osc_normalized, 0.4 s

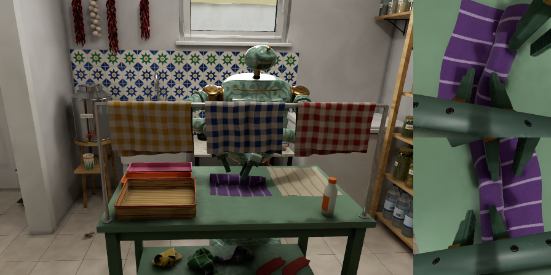R 441 -187 73, -1 36 -93, 100 0 -1, 25. L 493 -123 61, 0 -37 -93, -100 0 1, 26. Base. Camera 1637 -348 596, -95 5 -30, 5 100 2

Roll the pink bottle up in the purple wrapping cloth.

[-0.041, -0.001, -0.072, 0.000, 0.000, 0.000, 0.55, 0.000, 0.000, 0.000, 0.000, 0.000, 0.000, 0.53, 0.000, 0.000, 0.000]
